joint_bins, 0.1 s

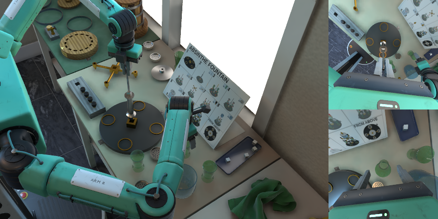R joints 88 47 -90 101 -101 81 -126, 639 -244 118, 20 0 -98, 0 -100 0, 80. L joints 130 15 -109 98 128 -80 116, 501 -14 335, 0 0 -100, 68 -74 0, 7. Torso joints 588. Base. Camera 197 -875 1174, 31 57 -76, 89 -46 1

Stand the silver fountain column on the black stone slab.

127 128 128 128 127 127 128 185 127 128 128 129 127 129 128 1 128 128 128 128
